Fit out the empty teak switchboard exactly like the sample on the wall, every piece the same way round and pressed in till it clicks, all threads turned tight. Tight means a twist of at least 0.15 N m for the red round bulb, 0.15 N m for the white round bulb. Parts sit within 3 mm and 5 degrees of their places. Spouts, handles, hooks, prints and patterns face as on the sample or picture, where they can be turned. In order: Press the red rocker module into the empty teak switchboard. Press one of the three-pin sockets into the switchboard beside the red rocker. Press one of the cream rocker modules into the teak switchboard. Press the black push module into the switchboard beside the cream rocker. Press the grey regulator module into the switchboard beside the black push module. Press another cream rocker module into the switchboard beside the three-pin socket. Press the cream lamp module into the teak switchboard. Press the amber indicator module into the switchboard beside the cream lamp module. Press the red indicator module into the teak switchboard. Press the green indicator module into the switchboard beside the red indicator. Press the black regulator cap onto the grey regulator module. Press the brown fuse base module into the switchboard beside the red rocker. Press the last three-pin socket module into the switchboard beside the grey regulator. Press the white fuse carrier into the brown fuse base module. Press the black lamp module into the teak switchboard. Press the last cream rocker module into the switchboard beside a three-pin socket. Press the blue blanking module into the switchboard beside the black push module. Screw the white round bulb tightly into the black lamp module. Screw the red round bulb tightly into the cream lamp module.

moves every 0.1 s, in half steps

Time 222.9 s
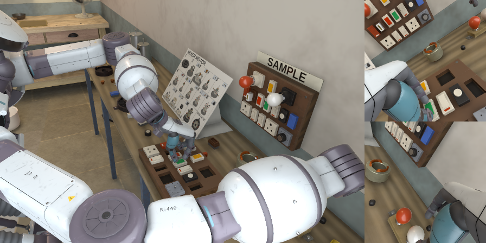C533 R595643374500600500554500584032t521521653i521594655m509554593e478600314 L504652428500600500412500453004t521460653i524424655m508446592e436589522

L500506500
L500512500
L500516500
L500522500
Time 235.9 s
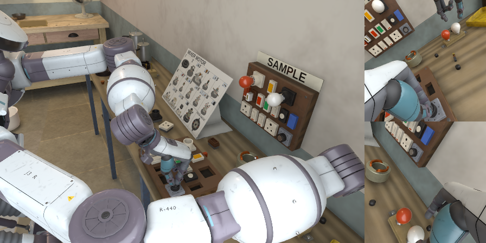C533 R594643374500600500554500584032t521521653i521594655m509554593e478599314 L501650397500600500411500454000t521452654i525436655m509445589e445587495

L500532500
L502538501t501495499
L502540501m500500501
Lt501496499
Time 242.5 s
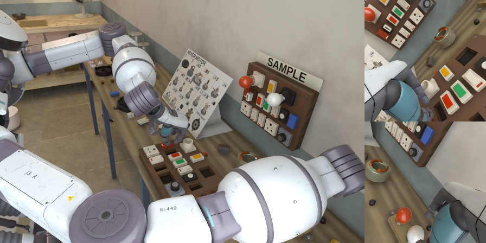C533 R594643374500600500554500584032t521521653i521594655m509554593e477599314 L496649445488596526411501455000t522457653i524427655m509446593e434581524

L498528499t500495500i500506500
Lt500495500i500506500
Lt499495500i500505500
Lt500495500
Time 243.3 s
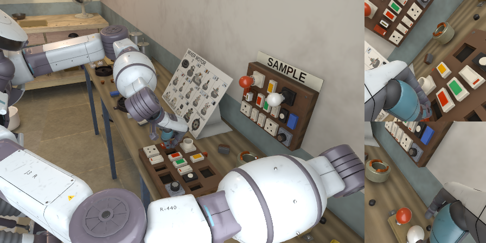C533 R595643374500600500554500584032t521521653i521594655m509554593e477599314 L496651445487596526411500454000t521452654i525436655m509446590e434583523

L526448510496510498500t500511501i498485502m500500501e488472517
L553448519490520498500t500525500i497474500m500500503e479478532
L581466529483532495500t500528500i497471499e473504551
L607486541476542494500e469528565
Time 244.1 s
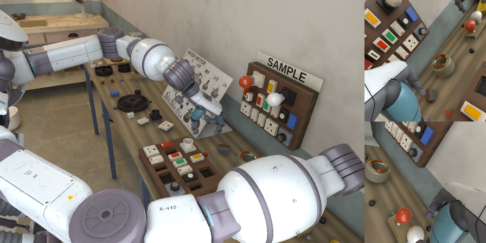C533 R594643374500600500554500584032t521521653i521594655m509554593e477599314 L528642455498600508400498496036t521481653i521403655m509446593e427590538

L603564539477540498500
L576570527483528499500
L545554516490516498500
L519530506
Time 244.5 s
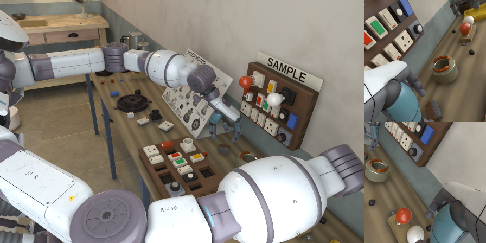C533 R595643374500600500554500584032t521521653i521594655m509554593e477600314 L547654462497600494402498520036t521481653i521403655m509446593e429604536

L504512502499502497500
hold
hold
hold
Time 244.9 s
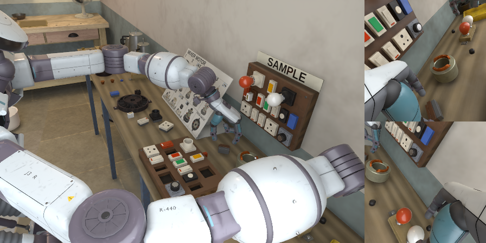C533 R594643374500600500554500584032t521521653i521594655m509554593e477599314 L549656462499600494402500522036t521481653i521403655m509446593e429606536

hold
L501506498t500499500i500501500
L501512498
L501524498e501506498
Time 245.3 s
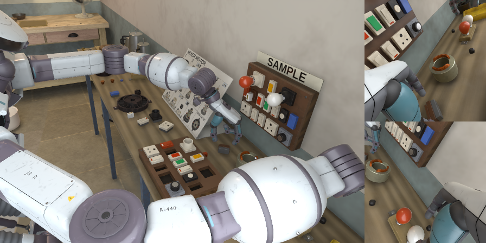C533 R594643374500600500554500584032t521521653i521594655m509554593e477600314 L549657462499600494402500522035t521480653i521403655m509446593e429606536

L503530499
L501534498
L500532500t500499500i500503500
L500526500t500495500i500506500
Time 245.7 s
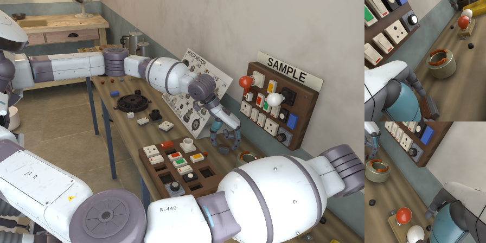C533 R595643374500600500554500584032t521521653i521594655m509554593e477599314 L549663462498600494402500522035t521480653i521404655m509446593e429609536

L500518500
Li501506500
Lt500496500i501506500
Li501506500
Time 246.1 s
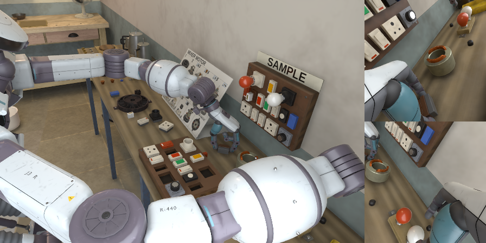C533 R594643374500600500554500584032t521521653i521594655m509554593e477599314 L549666462499600494402500522027t521476653i522411655m509446593e429610536

Lt500499500i500503499
L500492500t501493499i501508498m500500497
L497478501t501487498i501512497m500501496
L482450501507506499500t502485497i502513497e494462513
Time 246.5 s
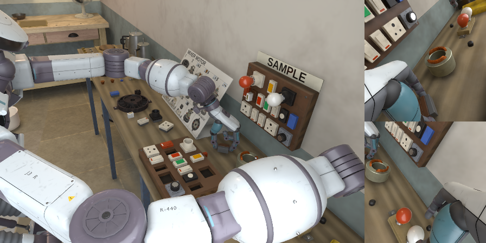C533 R595643374500600500554500584032t521521653i521594655m509554593e477599314 L549664462499600494402500522026t521475653i522413654m509446591e429610536

L464424502517516497500t502485497i502514497m500500496e488440521
L436412500531528490500t501485497m500500496e475426537
L410422500540538485500m500500496e463430549
L390452501547544479500m500500496e452436559
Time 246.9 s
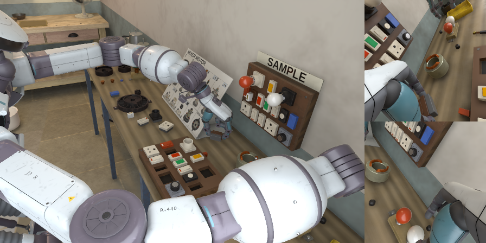C533 R595643374500600500554500584032t521521653i521594655m509554593e478600314 L540651462504600509406501535024t522474653i522413654m509446586e425597543

L382478504548548475500e443446564
L377498506548550471500m500500496
L374504507545550468500
L372510511542550464500m500499497
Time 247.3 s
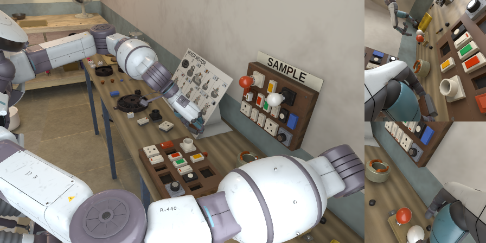C533 R595643374500600500554500584032t521521653i521594655m509554593e478600314 L517645465531588535423502564024t521474653i522413654m509446582e412589557

L374508512538550460500e414504576
L373510514535550456500e404522578
L373512516529550454500m500499498e386544583
L376528517524548451500e374576582
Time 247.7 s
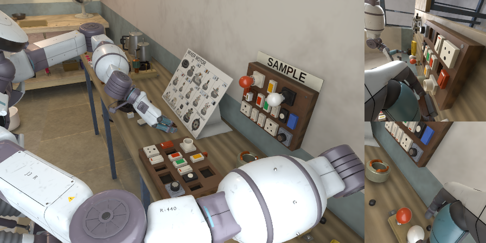C533 R594643374500600500554500584032t521521653i521594655m509554593e478600314 L490646468572559537454500589025t521474653i522413654m509445580e392594573

L385542517519546452500
L402568513514540458500
L427576511510530467500
L457568507506518481500
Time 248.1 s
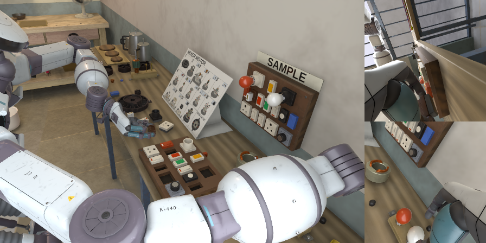C533 R594643374500600500554500584032t521521653i521594655m509554593e478600314 L472656470593532519480500598025t521474653i522413654m509444578e366615585

L481544503502508490500
L496520500
L498508499500502500500
hold
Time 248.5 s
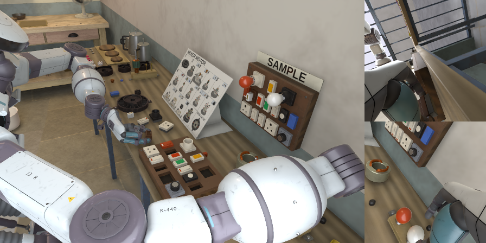C533 R595643374500600500554500584032t521521653i521594655m509554593e478600314 L469661470595527515484500599025t521474653i522413654m509444578e361623586

hold
L500506500
L502512501
L502516501
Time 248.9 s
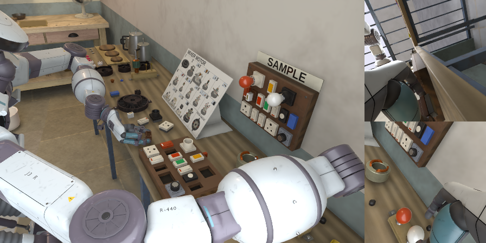C533 R594643374500600500554500584032t521521653i521594655m509554593e478600314 L469662470595528515484500599025t521474653i522413654m509444578e361623586

L500516500e501506498
L498516499
L500512500
L500508500
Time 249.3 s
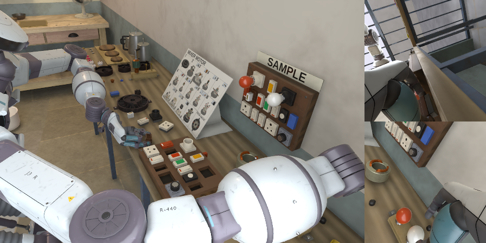C533 R594643374500600500554500584032t521521653i521594655m509554593e478600314 L469666470595528515484500599025t521474653i522413654m509444578e361625585

L500504500t501489498i501511498
Lt500496500i500504500
Lt500501500i500499500
hold
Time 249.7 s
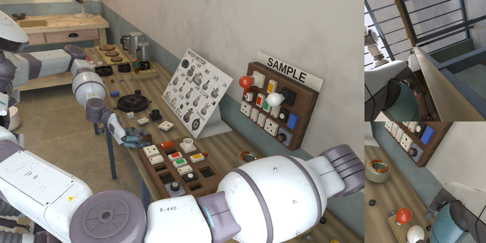C533 R594643374500600500554500584032t521521653i521594655m509554593e478600314 L469666470595528515484500599026t521475653i522412655m509444578e360625585

Lt500501500i500499500
hold
Lt500503500i500497500
Lt500506500i499493500m500501504
Lm500501507
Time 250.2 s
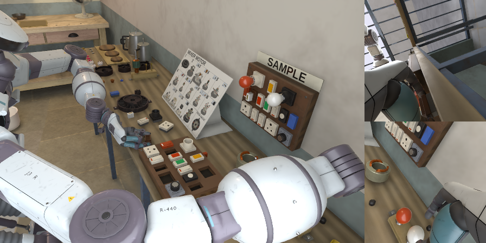C533 R594643374500600500554500584032t521521653i521594655m509554593e478600314 L469666470595528515484500599032t521479653i522408655m509445579e360625585

Lt500503500m500499509
Lm500500508
Lm500500507
Lm499501505
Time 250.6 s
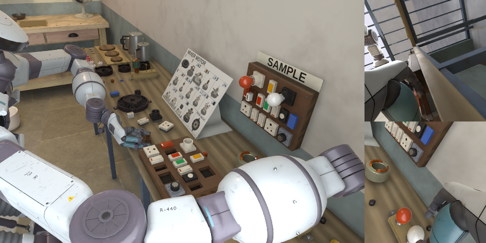C533 R594643374500600500554500584032t521521653i521594655m509554593e478600314 L469666470595528515484500599037t521482653i521403655m509445589e360625585

hold
Lm500500502
L500496500500500504500m500500501
L502492501497500512500
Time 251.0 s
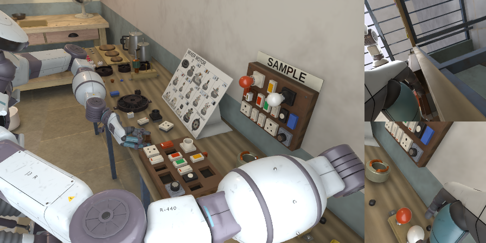C533 R594643374500600500554500584032t521521653i521594655m509554593e478600314 L469666470594529515484500599037t521482653i521403655m508446593e361625585

L504480502495498526500e523438503
L504474502494498539500e530416502
L504468500492500547500e534400498
L506472501491500549500e533398495
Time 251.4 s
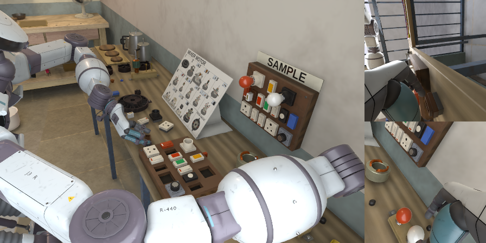C533 R594643374500600500554500584032t521521653i521594655m509554593e477600314 L469662470585550514484500599037t521482653i521403655m508446593e366610586

L506472501492500547500e533390490
L505476502492498547500e533380484
L505478502494498543500e535376476
L505482502495500541500e531376470
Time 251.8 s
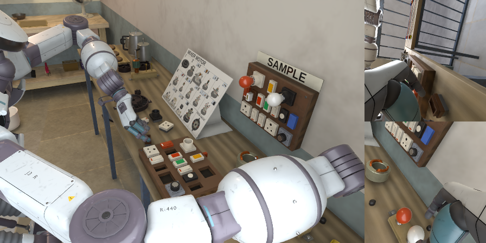C533 R594643374500600500554500584032t521521653i521594655m509554593e477600314 L469658470566574511483500599037t521482653i521403655m508446593e372588583

L507480503493500541500e528390466
L509484504493498541500e528434471
L512486503494496543500e529486484
L508494501493498545500e535532491
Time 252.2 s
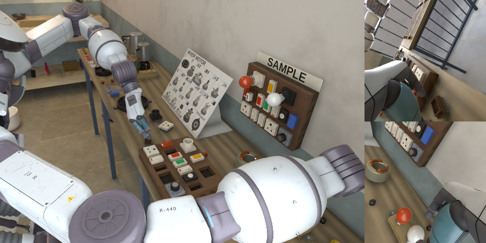C533 R594643373500600500554500584032t521521653i521594655m509554593e477600314 L470655471539592507482499598037t521482653i521403655m508446593e378574577

L508496501490498546500e536542492
L508498501491500551500e547536484
L508498501490500552500e552530477
L506500501494500539500
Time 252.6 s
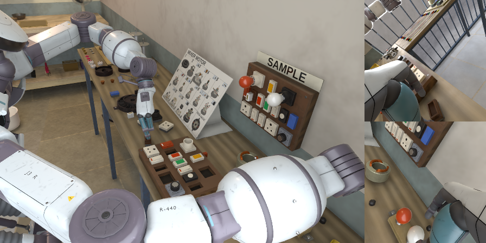C533 R594643374500600500554500584032t521521653i521594655m509554593e477599314 L470655471506600501483500599037t521482653i521403655m508446593e386581575

L504500500497498523500
hold
hold
L499500502500500500500
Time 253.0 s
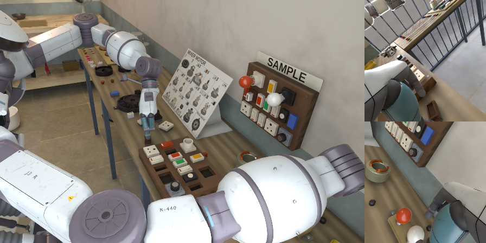C533 R594643374500600500554500584032t521521653i521594655m509554593e477599314 L470655471500600500482500598037t521482653i521403655m508446593e389583573

hold
L500502500
hold
hold
hold
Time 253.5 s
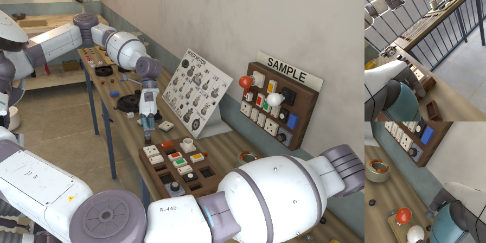C533 R594643374500600500554500584032t521521653i521594655m509554593e477600314 L470655471500600500482500598037t521482653i521403655m508446593e389583573

hold
hold
L500508500500502500500t500499500i500501500
L499514497500504500500
L499522497
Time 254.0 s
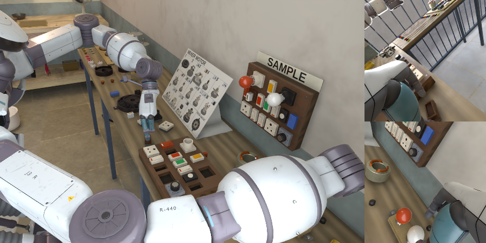C533 R594643374500600500554500584032t521521653i521594655m509554593e477600314 L470657470500600500484500599036t521481653i521404655m508446593e390584573

L501528498500502500500t500499500
L500532500e505508498
L500532500t500498500i500503500e505510498
L500524500t500495500i500506500
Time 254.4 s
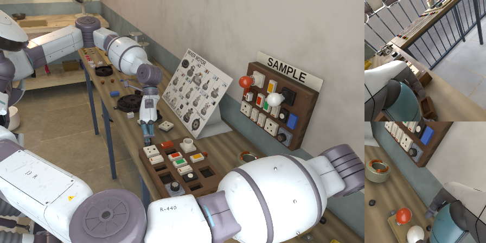C533 R594643374500600500554500584032t521521653i521594655m509554593e477599314 L470663470500600500484500599034t521480653i521405655m508446593e391586573

L500520500i501506500
Lt500496500i501506500
Lt500496500i501506500
Lt500496500i500506500
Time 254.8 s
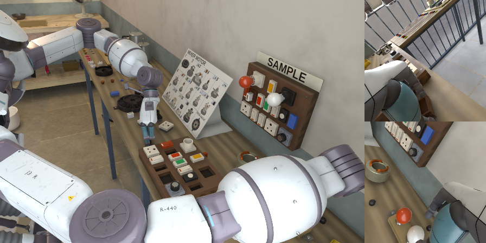C533 R595643374500600500554500584032t521521653i521594655m509554593e477599314 L470665470500600500484500599027t521476653i522411655m508446593e391588573

Lt500498500i500503500
Lt501493499i501507498m500500498
Lt501488498i502512497m500501496
Lt501486497i502514497
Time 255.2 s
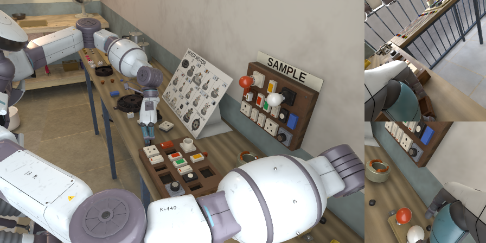C533 R595643374500600500554500584032t521521653i521594655m509554593e477599314 L470665470500600500484500599025t521475653i523413655m508446590e391588573

Lt501485497i502515497m500500496
Lm500500496
Lm500500496
Lm500500496
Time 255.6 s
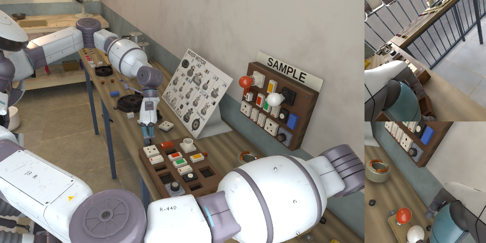C533 R594643374500600500554500584032t521521653i521594655m509554593e477599314 L470665470500600500484500599024t521474653i523413655m508446585e391588573

hold
L500494500m500500496
L500484500
L503460499500498500500m500500497
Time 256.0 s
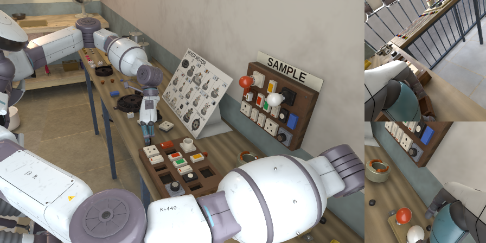C533 R595643374500600500554500584032t521521653i521594655m509554593e477599314 L470663470500600500484500599024t521474653i523413655m508446581e391587573

L504432495500492500500m500499498e494458499
L512416488500476500500e490434493
L521416478500456500500m500498498e489412486
L526440472500444500500e493404477
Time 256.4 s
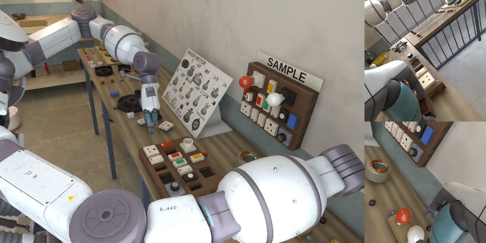C533 R594643374500600500554500584032t521521653i521594655m509554593e478599314 L473647467500600500463500593025t521474653i523413655m508444579e389576572

L528468471501440498500
L528490471501438498500
L527496473498442499500e510392443
L525498474498446499500e514402438
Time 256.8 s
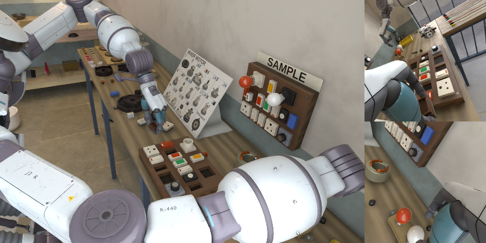C533 R595643374500600500554500584032t521521653i521594655m509554593e478600314 L479644462499600500429499570026t521474653i523413655m508444578e390555563

L521500477501448498500e519440452
L522502475501448498500e528488471
L527504473501442498500e542528484
L533504471501434498500e558558487
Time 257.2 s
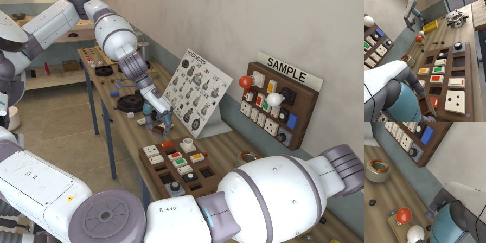C533 R594643374500600500554500584032t521521653i521594655m509554593e478600314 L483644457499600500410499543026t521474653i523413655m508444578e396550556

L537502466501426498500e571550468
L539500461501418498500e580514433
L538500458502416496500e582486405
L538500458503420497500e582498403
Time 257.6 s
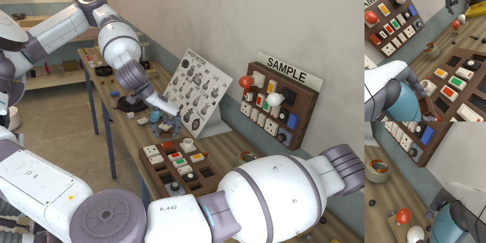C533 R594643374500600500554500584032t521521653i521594655m509554593e477599314 L491644449500600499402500482026t521474653i523413655m508444578e410554545

L530512467503434499500e574526423
L522530479503454499500e558534443
L511544490503474499500
L504540495
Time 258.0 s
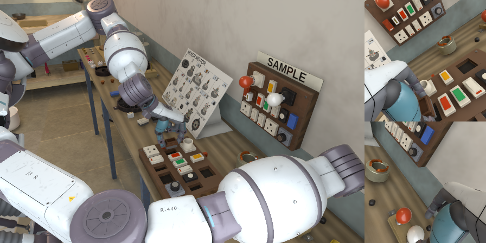C533 R595643374500600500554500584032t521521653i521594655m509554593e477600314 L496650446500600500411500455026t521474653i523413655m508444578e422559533

L499528497500496500500
hold
L500502500
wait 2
L500504500502498501500
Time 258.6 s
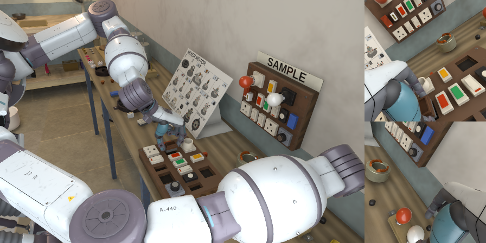C533 R594643374500600500554500584032t521521653i521594655m509554593e477600314 L495652445500600500411500454026t521474653i523413655m508444578e424562532

L500506500501496503500
L500508500501496503500
L502510501
L502512501500498500500
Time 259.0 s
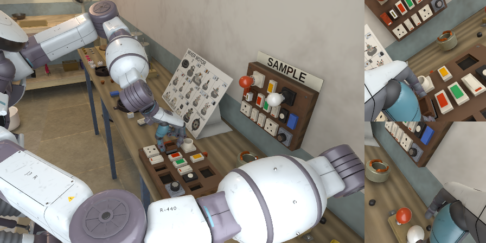C533 R595643374500600500554500584032t521521653i521594655m509554593e478600314 L495654445499600501412499452026t521474653i523413655m508444578e425563531

L500514500
L499512502
L499512502t502489498i501511498
Lt500497500i500504500
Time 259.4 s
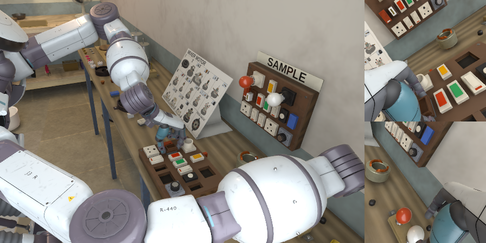C533 R595643374500600500554500584032t521521653i521594655m509554593e477600314 L496656446499600501413499452026t521474653i523412655m508444578e425564531

Lt500501500i500500499
Li500499500
Lt500501500
Lt500501500i500499500
